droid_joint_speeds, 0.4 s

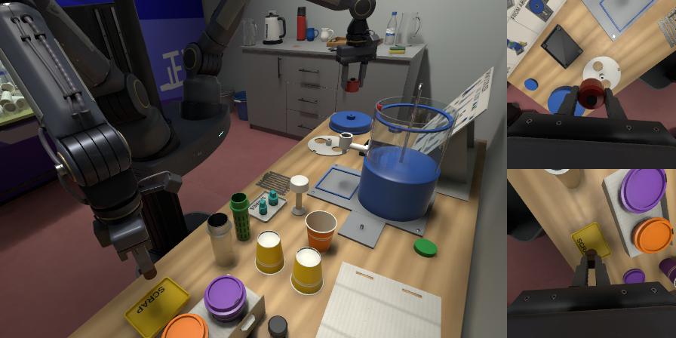R joints 62 18 20 112 -31 41 -74, 302 -473 143, 0 1 -100, 79 -62 0, 11. L joints -16 43 -32 69 1 69 109, 576 271 251, 1 1 -100, -89 -46 -1, 43. Torso joints 501. Base. Camera 632 -691 543, -35 76 -55, 93 37 -7

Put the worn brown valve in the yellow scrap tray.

[0.08, 0.51, -0.10, -0.05, -0.49, -0.39, -0.18, 1.00, 0.00, 0.00, 0.00, 0.00, 0.00, 0.00, 0.00, 0.69, -0.002, 0.000, 0.000, 0.000]
